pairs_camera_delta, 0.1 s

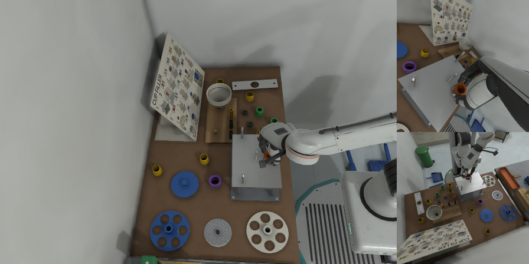R 262 83 1113, 13 55 83, -28 -78 56, 37, tips 21 37 177, 34 95 178, 9 96 178, -14 61 80, -31 59 73. Base. Camera 1173, -10 -54 -84

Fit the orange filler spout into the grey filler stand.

position x=+0 y=+1 z=+2 grip=-15 thumb thumb_x=+1 thumb_y=+11 thumb_z=-2 index index_x=-1 index_y=-6 index_z=-2 middle middle_x=+0 middle_y=-5 middle_z=-1 ring ring_x=+0 ring_y=+0 ring_z=+0 little little_x=+1 little_y=+0 little_z=+1 | base forward=+0 left=+0 turn_left=+0.0
